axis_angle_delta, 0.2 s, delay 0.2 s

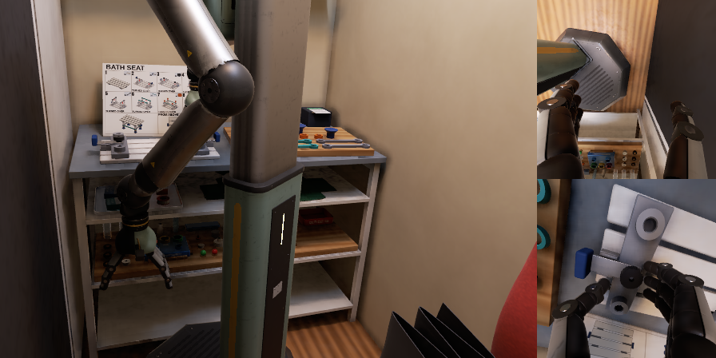R 389 -347 879, 0 -1 -100, 31 95 -1, 49, tips 0 -33 145, 23 32 147, 0 33 147, -23 32 146. L 75 250 671, 0 2 -100, 66 75 2, 126, tips 0 76 145, 23 -74 147, 0 -74 147, -23 -74 147. Base. Camera -645 889 1301, 47 -81 -35, -85 -52 6

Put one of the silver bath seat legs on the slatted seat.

right position: 0.0 -6.5 6.8; rotation: -0.02 0.01 1.00 21.8; gripper: 4.8; thumb: 0.0 0.0 0.0; index: 0.0 0.0 0.0; middle: 0.0 -0.1 0.0; ring: 0.0 0.0 0.0
left position: 0.0 0.0 0.0; rotation: -1.00 0.08 0.01 0.1
base: 0.0 0.0 0.0
